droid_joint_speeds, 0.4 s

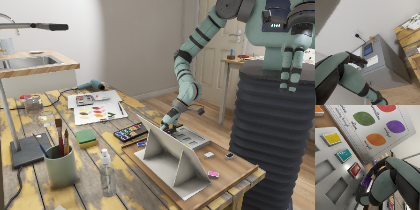R joints 4 43 -33 100 17 -78 89, 390 -363 773, -2 -19 -98, 92 -40 6, 15, tips 14 20 90, 14 58 91, 5 38 53. L joints 68 16 -41 82 66 -116 93, 566 -3 1090, 0 0 -100, -100 0 0, 81, tips 13 10 103, 18 -89 104, 3 -89 105. Torso joints 341. Base. Camera 1067 -34 1209, -81 -44 -37, -48 88 -1

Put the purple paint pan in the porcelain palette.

[-0.03, 0.17, 0.02, -0.02, 0.23, 0.45, -0.04, 1.00, 0.000, 0.000, 0.000, 0.000, 0.000, 0.000, 0.000, 0.000, 0.000, 0.00, 0.00, 0.00, 0.00, -0.01, 0.01, 0.00, 0.00, 0.000, 0.000, 0.000, 0.000, 0.000, 0.000, 0.000, 0.000, 0.000, 0.002, 0.000, 0.000, 0.000]
